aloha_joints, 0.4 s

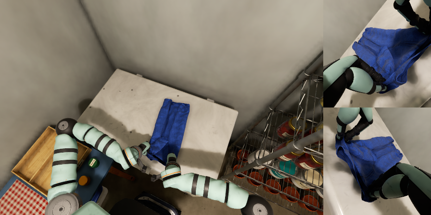R joints 98 51 -80 130 85 -91 113, 426 -32 94, -7 -2 -100, 93 35 -8, 0, tips 12 34 106, 19 43 106, 3 44 106. L joints 95 61 -80 136 87 -100 128, 427 107 88, -7 0 -100, -100 6 7, 0, tips 13 -30 106, 18 -42 106, 4 -44 106. Torso joints 185. Base. Camera 297 -119 966, 40 27 -88, 42 -90 -8
[1.657, 1.071, -1.402, 2.382, 1.515, -1.741, 2.232, 0.00, 0.013, -0.030, 0.106, 0.018, -0.042, 0.106, 0.004, -0.044, 0.106, 1.718, 0.888, -1.402, 2.263, 1.480, -1.588, 1.965, 0.00, 0.012, 0.034, 0.106, 0.019, 0.043, 0.106, 0.003, 0.044, 0.106, 0.185, 0.000, 0.000, 0.000]

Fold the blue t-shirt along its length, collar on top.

[1.673, 1.077, -1.395, 2.378, 1.547, -1.740, 2.220, 0.00, 0.015, -0.056, 0.096, 0.016, -0.026, 0.099, 0.004, -0.036, 0.102, 1.734, 0.891, -1.394, 2.254, 1.510, -1.587, 1.953, 0.01, 0.015, 0.058, 0.096, 0.016, 0.029, 0.100, 0.004, 0.036, 0.102, 0.185, 0.000, 0.000, 0.000]
